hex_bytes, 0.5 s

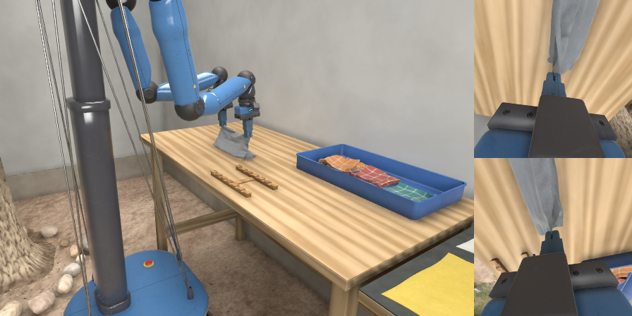R 52 375 1403, 7 100 4, 84 -8 54, 2. L -61 375 1584, 7 100 6, -84 9 -54, 2. Base. Camera 478, 0 32 95, 100 -1 0

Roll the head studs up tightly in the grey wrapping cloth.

80569375B7717FD7FFFFF7FD9687638938117FAF22800800800
